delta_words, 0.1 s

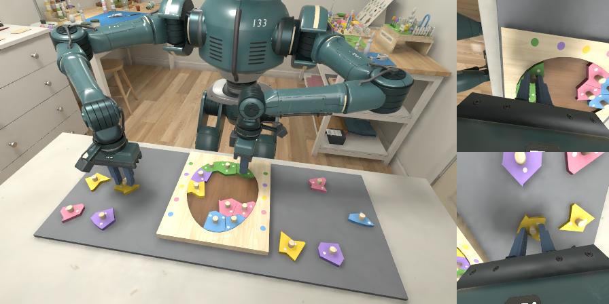R -264 493 448, 0 100 1, -99 0 10, 24. L 64 481 501, 0 100 0, -25 0 -97, 12. Base. Camera 529, 2 65 76, 100 -4 0

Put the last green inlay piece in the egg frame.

R down 2 L right 1 down 2 away 2 ccw 1 close 12
